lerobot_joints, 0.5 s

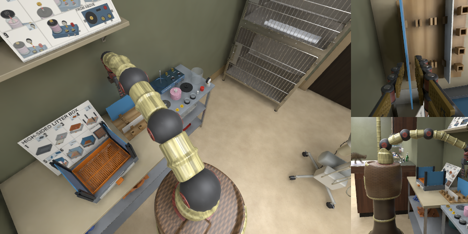R joints 16 64 12 38 1 66 -100, 827 -230 224, 0 1 -100, -99 12 0, 21. Torso joints 344. Base. Camera 30 133 1075, 36 -44 -82, -76 -65 0
{"j1.pos": 16.3, "j2.pos": 63.6, "j3.pos": 12.1, "j4.pos": 38.4, "j5.pos": 0.5, "j6.pos": 65.6, "j7.pos": -99.6, "grip.pos": 16, "t1.pos": 344.2, "forward.pos": 0.0, "left.pos": 0.0, "turn_left.pos": 0.0}

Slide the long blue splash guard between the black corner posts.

{"j1.pos": 16.7, "j2.pos": 67.1, "j3.pos": 10.1, "j4.pos": 34.9, "j5.pos": 0.5, "j6.pos": 67.4, "j7.pos": -103.1, "grip.pos": 16, "t1.pos": 344.2, "forward.pos": 0.0, "left.pos": 0.0, "turn_left.pos": 0.0}
